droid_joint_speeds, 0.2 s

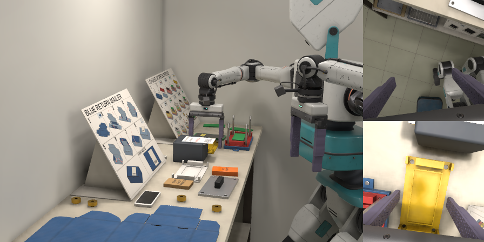R joints 84 76 -88 114 -92 88 152, 392 -371 13, 0 0 -100, 91 -42 0, 105. L joints 143 76 -120 135 114 -98 57, 290 300 148, 0 0 -100, 0 -100 0, 128. Torso joints 269. Base. Camera 922 1548 561, -21 -95 -22, -98 21 1

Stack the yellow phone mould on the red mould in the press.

[0.00, 0.00, 0.00, 0.00, 0.00, 0.00, 0.00, 0.32, 0.00, 0.00, 0.00, 0.00, 0.00, 0.00, 0.00, 0.00, 0.000, 0.000, 0.000, 0.00]
